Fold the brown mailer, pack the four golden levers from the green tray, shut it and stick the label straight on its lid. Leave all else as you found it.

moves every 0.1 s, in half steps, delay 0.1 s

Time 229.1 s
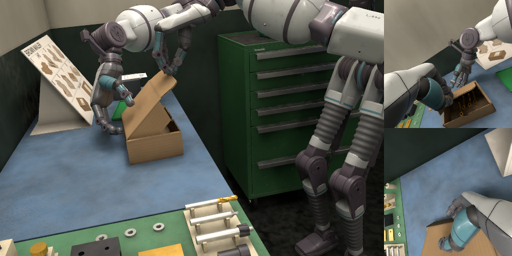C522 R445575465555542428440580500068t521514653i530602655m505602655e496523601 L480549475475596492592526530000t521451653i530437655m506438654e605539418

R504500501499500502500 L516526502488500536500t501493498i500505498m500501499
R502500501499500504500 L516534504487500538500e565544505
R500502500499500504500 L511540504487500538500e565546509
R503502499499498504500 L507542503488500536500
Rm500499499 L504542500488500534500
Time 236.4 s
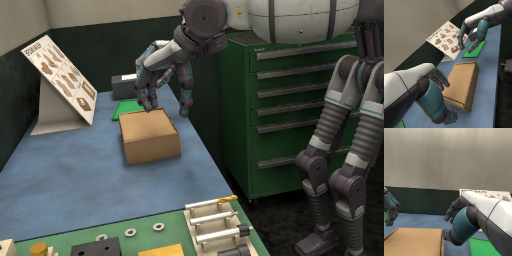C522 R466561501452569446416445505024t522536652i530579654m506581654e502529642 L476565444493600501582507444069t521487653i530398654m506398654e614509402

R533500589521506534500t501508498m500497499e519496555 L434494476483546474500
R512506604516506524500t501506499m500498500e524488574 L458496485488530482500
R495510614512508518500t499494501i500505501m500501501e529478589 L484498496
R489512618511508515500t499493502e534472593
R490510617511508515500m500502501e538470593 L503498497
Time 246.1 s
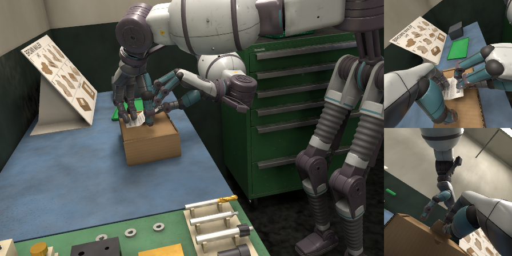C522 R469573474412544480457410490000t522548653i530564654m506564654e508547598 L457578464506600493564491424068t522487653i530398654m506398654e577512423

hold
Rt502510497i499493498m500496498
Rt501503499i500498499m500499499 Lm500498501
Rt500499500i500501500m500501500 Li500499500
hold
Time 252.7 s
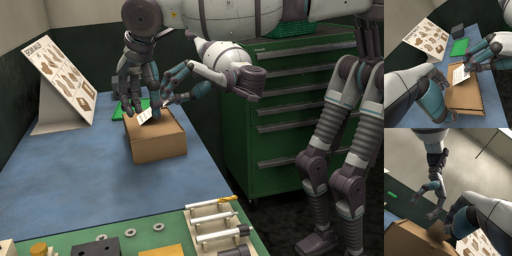C522 R476568476414547479455412489000t522548653i530566654m506565654e508547601 L464568449507599492566490425069t522487653i530398654m506397655e585507416

R473474491502500490500e487478501
R483486495
R494494500501500496500
hold
hold
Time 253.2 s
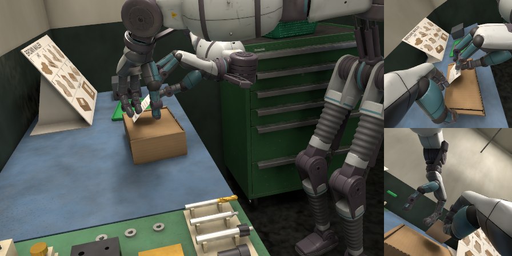C522 R472563474418553480449415487000t522548653i530566654m506565654e505542601 L464568449507599492566490425069t522487653i530398654m506397655e585507416

R494510498 L494500498501516503500
R490520498 L491502496503530503500
R496526499501500498500 L490504498502522501500
R506524502500498496500 L496502500500508500500
R512524503500500494500
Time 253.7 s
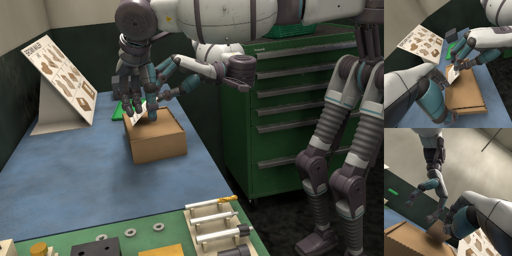C522 R471566474418554480448416487000t522548653i530566654m506565654e506544601 L462568449505600493555492417069t522487653i530398654m506397655e582509418

R511524504502500494500e504506500 L502498505500502500500
R512526503502500494500e503504499 L494508530502506501500
R507524503502500494500 L486516555502512501500
R504520501 L485526563502514501500e473512524
L487524553502512501500
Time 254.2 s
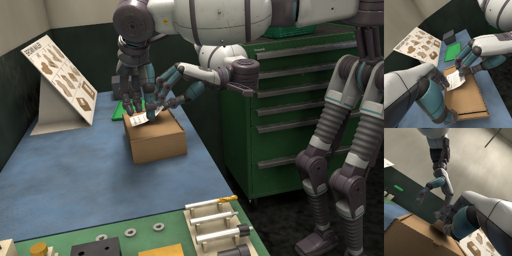C522 R474573475421558481444419486000t522548653i530566654m506565654e507546601 L461570455504600493551493414069t522487653i530398654m506397655e579510421

L494528530
L502532512500502500500
L503532499
L501528498
L500518500
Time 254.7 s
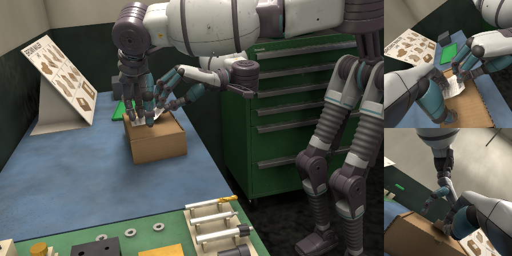C522 R474573475421558481444419485000t522548653i530566654m506565654e507546601 L460577462503600494546493412069t522487653i530398654m506397655e577513424

L503514499
hold
Lm499498501
Li500500501
hold
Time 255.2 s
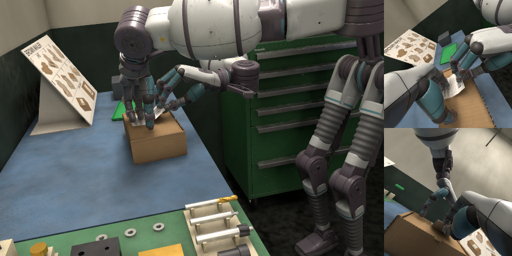C522 R474574475421558481444419485000t521547653i530565654m506565654e507546601 L460578462501600495546495411068t522487653i530398654m506399654e577514424

Lm499497501
hold
Lm500497501
Li501500500
hold
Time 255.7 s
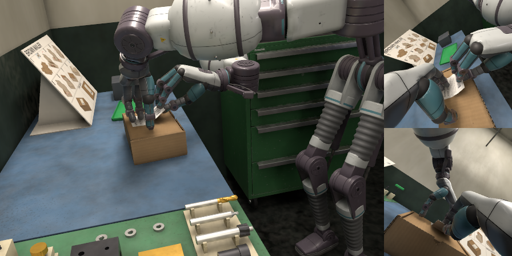C522 R474574475421558481444419485000t521547653i530565654m506565654e507546601 L460578462502600495546495411068t522487653i529398655m505398654e577515424

R496498499
hold
R498500499 Lm500496502
hold
hold
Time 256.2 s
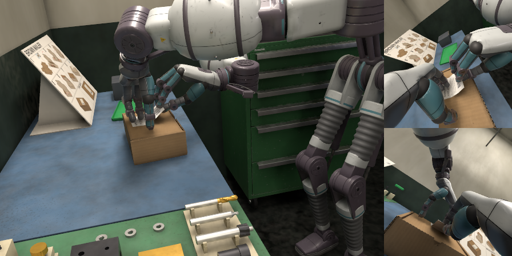C522 R473573475421558481444419485000t521547653i530565654m506565654e507546601 L460578462502600495546495411068t522487653i530398655m506398654e577515424

Rt500502499i500499500m500499500
Rt501500500i500499500m500499500
Rt500499500i500501500m500501500
Rt500499500 Lm499495502
Rt500499500i500502500m500502500
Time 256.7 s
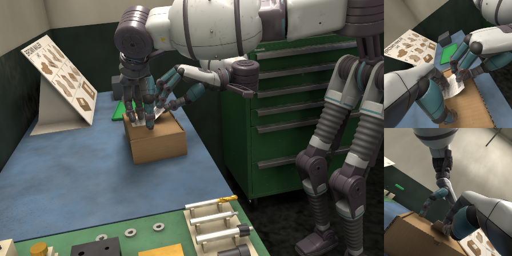C522 R473573475421558481444419486000t522546653i530565654m506565654e507546601 L460578462501600495546495411068t522487653i530398655m506398654e577514424

Rt500498500i500502500m500502500
Rt500494500i500506500m500506500
Rt500490500i500510500m500510500 Lm500495501
Rt500489500
Rt500492500 Lm500494501
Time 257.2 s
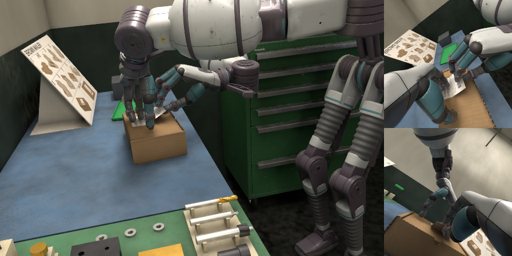C522 R473573475421558481444419486011t522541653i530571654m506572654e507546601 L460578462501600495546495411068t522487653i530398655m506398655e577514424

Rt500495500
hold
Rt500499500i500501500m500501500
Rt500501500 Li500500499
R503500499t499502500
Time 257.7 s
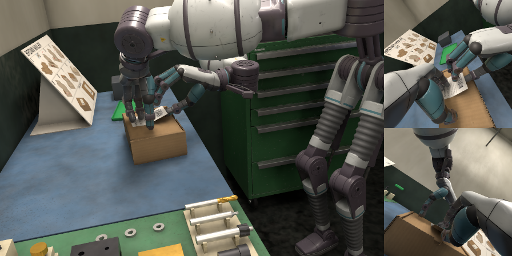C522 R473573475421558481444419486024t522532653i530577654m506577654e507546601 L460578462501600495546495411068t522487653i530397655m506398654e577514424

R504500500t499503500
R504502501t500504500
R504502501t500504500 Li500500501
R504502501
Rt500502500 Lm500494502
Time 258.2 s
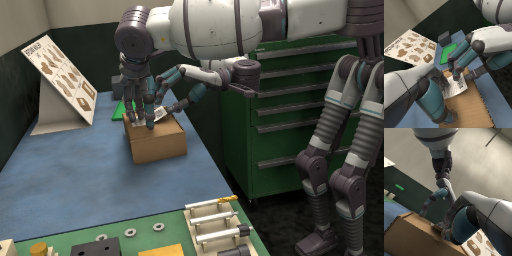C522 R475573475421558481444419486021t521536653i530577654m506578654e508547601 L460578462501600495546495411069t522487653i530397654m506398654e577514424

hold
hold
hold
hold
Li499501500
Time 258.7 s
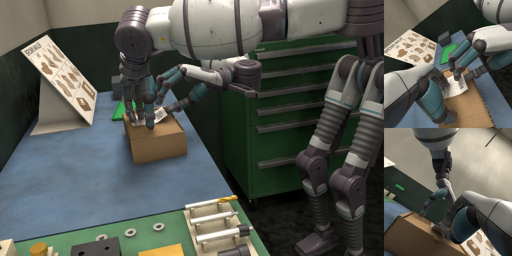C522 R475573475421558481444419486019t521538653i530577654m506578654e508547601 L460578462501600495546495411069t522487653i530397655m506398654e577514424

R498504499
hold
hold
hold
R500500500
R504500501
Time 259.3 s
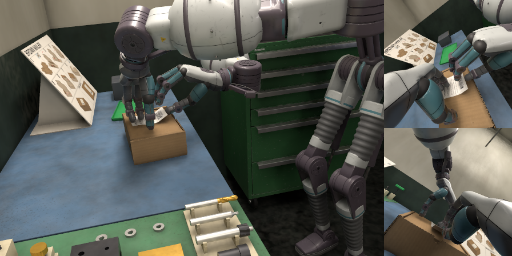C522 R475573475421558481444419486019t521538653i530577654m506578654e508547601 L460578462501600495546495411068t522487653i529398655m506398654e577514424

R506502502
R506502502 Li501500499
R506500502
R504500500
R502502501 Li500499500
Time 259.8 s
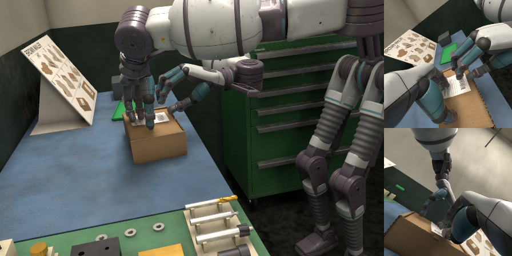C522 R477573476421558481444419486019t521538653i530577654m506578654e508547602 L460578462501600495546495411068t522487653i530398654m506398654e577514424

Li500500501
hold
hold
R529478525500490496500e488486536 L500488500492504493500
R556454555501480492500e478472577 L503466497487508490500m500494502
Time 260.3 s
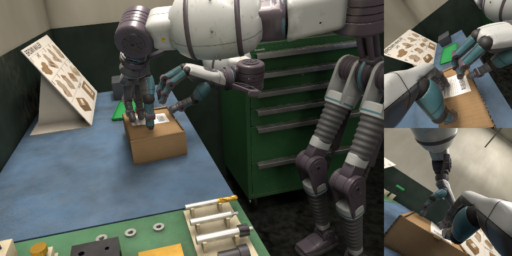C522 R477573476421558481444419486019t521538653i530577654m506578654e508548602 L460578462501600495546495411068t522487653i530398655m506398654e577514424

R542444584504476491500e473454614 L507468481488506493500m500497501
R513450600504474491500e478440640 L512488464m500504499
R491460608504474489500e485428660 L512520466m500505498
R477466610504474489500e497418669 L505538483
R469470610507474488500e511410670 L499532497m500502499
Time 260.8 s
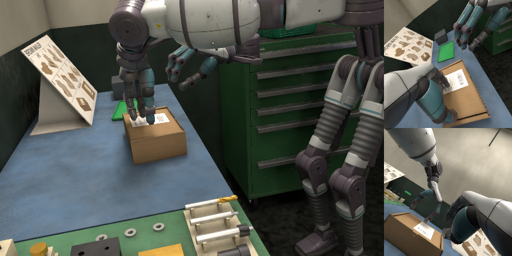C522 R485561497431565467442424471019t521538653i530578654m506578654e503535632 L462574456505599488543487411069t522487653i530398655m506395655e577510423

R470470607504476489500e523410658 L499508502m500501500
R482480571503484493500e521442603 L500488500i499499500
L499470504i499498500
L492468520
R500500496 L488486540e481486510
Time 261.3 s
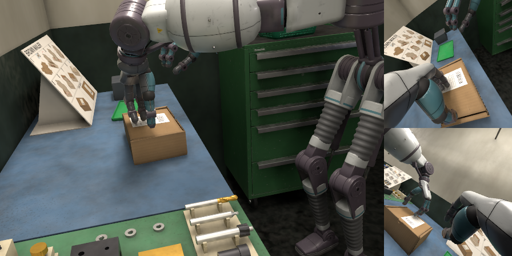C522 R481556517441570460443429459019t521538653i530578654m506578654e507519662 L462574457505599488543487411068t522487653i530398655m506398654e576510423

L484502556
L483510558
L491526539
L497538512
L501528498500500500500i500501500
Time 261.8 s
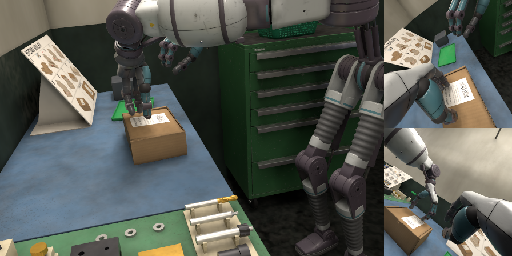C522 R480556517442570460442429459019t521538653i530578654m506578654e507519662 L459575468506599487543486411069t522487653i529397655m506398654e572510427

L501508498
L501488498
L504470500
L526468506
L552484515e540490464
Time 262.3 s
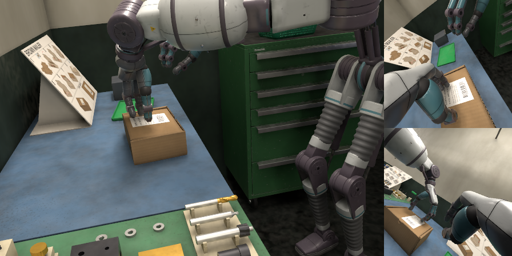C522 R480556516442571460442429459019t521538653i530578654m506578654e507519662 L459574468506599488543486411068t522487653i529398655m506397654e572511427

L569502517e551498460
L564508517e547504465
L540530512e529516482
L513544505e509522499
L497532501e500514504
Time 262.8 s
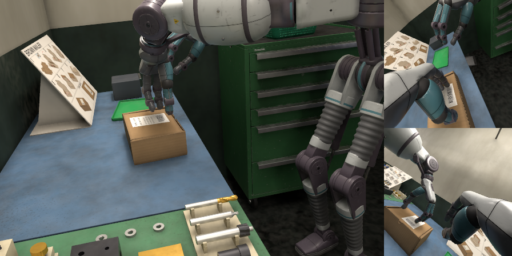C522 R481556516442571460443429459019t521538653i530578654m506578654e507519662 L473575472505599487543486411068t522487653i529398655m506398654e583511418

L497508501
L501486498i500498500
L502466494m500498501
L506468474
R500500500 L513494458
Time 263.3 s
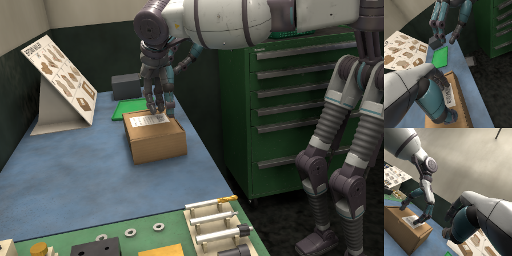C522 R480556516442570460443429459019t521538653i530578654m506578654e507519662 L473575472505599488543487411068t522487653i530398655m506398654e583511418

L510526465
L503540486e504512501
L500532500
L498508499
L501486498
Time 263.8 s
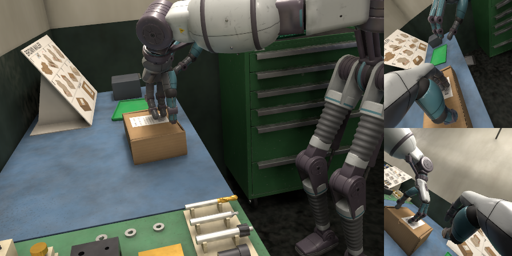C522 R481556516441570460443429459019t521538653i530578654m506578654e507519662 L475578466505599488542487410068t522487653i530398655m506399654e586512417

L500466494
L503468475
L512494460
L513526468
L505540487e504512501
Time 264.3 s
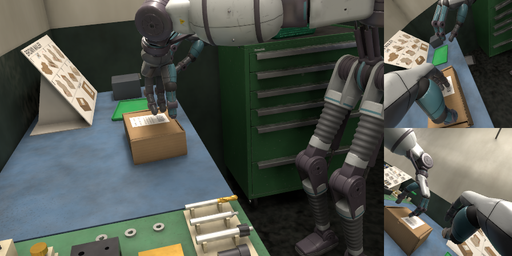C522 R480556516442571460442429459019t521538653i530578654m506578654e507519662 L476573461505599488543486411069t522487653i530398655m506397655e588510415

L498532499
hold
hold
hold
hold
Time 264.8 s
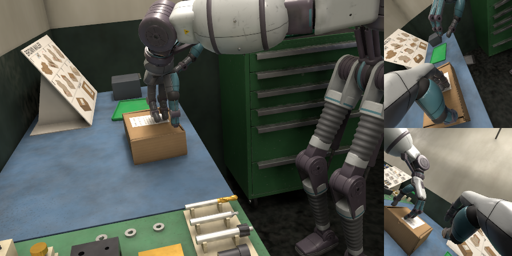C522 R481556517442570460443429459019t521538653i530578654m506578654e507519662 L476578460505599488543487410067t522487653i530399654m506399654e589512415

Lm500497501
L499506497i500498500
L499482497m500496501
L502456494498498499500
L511430478502488501500m500499500
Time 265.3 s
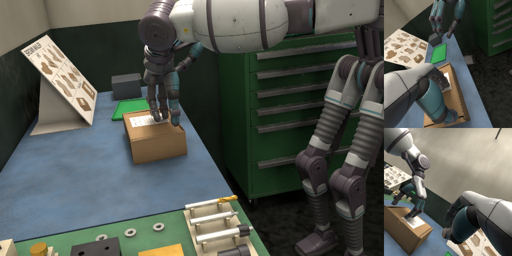C522 R480556516442571460442429459019t521538653i530578654m506578654e507519662 L476576460505599488542487410069t522487653i530397654m506397655e589512415

L525424458506478502500i500501500m500501499e550466462
L542438439509470506500e575472453
L549454427508464507500m500501500e593480451
L552464420509462506500e600484456
L552468420509462506500e597484462
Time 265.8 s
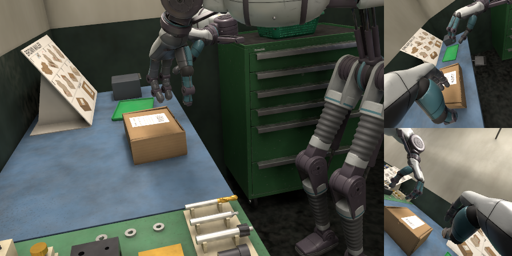C522 R481556516442570460443429459019t521538653i530578654m506578654e507519662 L485560446503600494564493423069t522487653i530398654m506397654e604504405

L551466421507462505500e598482466
L546468428506464507500e588482473
L531480454505478504500
hold
hold
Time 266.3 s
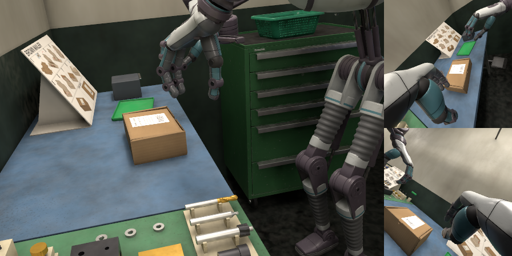C522 R481556516441570460443429459019t521538653i530578654m506578654e507519662 L496552430499600500582501443069t522487653i530398654m506397655e626500397

hold
hold
hold
R503490510t500496500i500504500m500504500
R501480520t500492500i500508500m500508500
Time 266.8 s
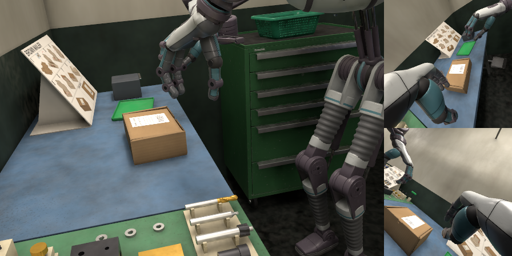C522 R480556516442571460443429459019t521538653i530578654m506578654e507519662 L495553430500600500582500443069t522487653i530398654m506397655e626500397

R500476526t500489500i500511500m500510500
R500478528t500488500i500511500m500511500
R500478526t500488500i500511500m500511500
R499478523
R501486513
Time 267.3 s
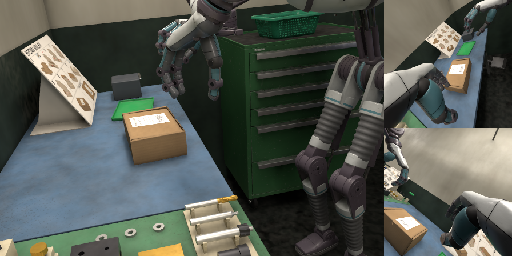C522 R481550523442570460443429459050t521523653i530593654m506593654e509515669 L495553430500600500582500443069t522487653i530398654m506397655e626500397

Re500490506
hold
hold
hold
hold
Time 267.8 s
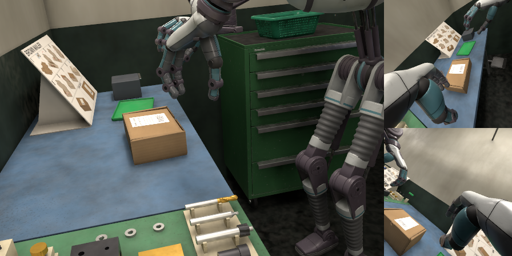C522 R481549524442571460442429459056t521520653i530596654m506596654e509513671 L495553430500600500582500443069t522487653i530398654m506397655e626500397

hold
hold
hold
hold
hold
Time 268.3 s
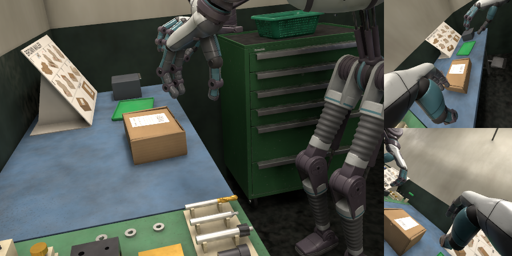C522 R481548524442571460443429459056t521520653i530596654m506596654e509513671 L495553430500600500582500443069t522487653i530398654m506397655e626500397

hold
hold
hold
hold
hold
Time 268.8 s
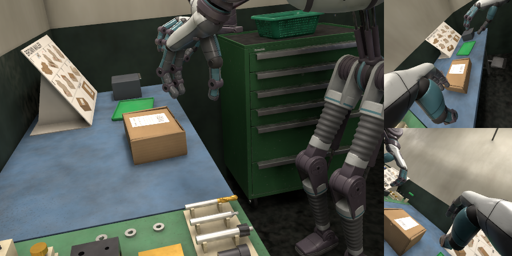C522 R481548524442571460443429459056t521520653i530596654m506596654e509513671 L495553430500600500582500443069t522487653i530398654m506397655e626500397

done
